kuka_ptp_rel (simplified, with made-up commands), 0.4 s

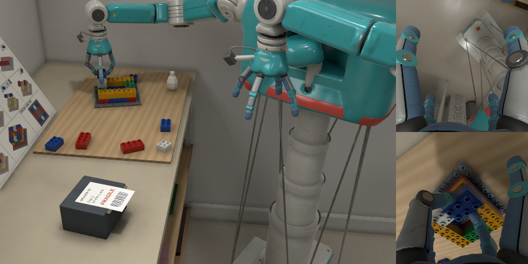R joints -33 61 43 84 -112 95 10, 135 -742 886, 0 0 -100, -72 70 0, 25, tips 0 -17 122, 76 0 122, 0 21 123, -76 0 122. L joints 98 26 -66 100 -80 96 5, 354 -7 1090, 0 0 -100, 0 -100 0, 126, tips 0 73 123, 73 0 123, 0 -73 123, -73 0 123. Torso joints 475. Base. Camera 1184 359 1541, -72 -47 -51, -56 83 4

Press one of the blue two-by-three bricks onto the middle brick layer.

R: PTP_REL {A1 1.10, A2 -0.46, A3 -1.96, A4 -0.55, A5 -0.45, A6 -0.85, A7 0.28}
R: GRIP(9.7)
L: PTP_REL {A1 0.03, A2 -0.07, A3 -0.02, A4 -0.09, A5 0.00, A6 0.01, A7 -0.01}
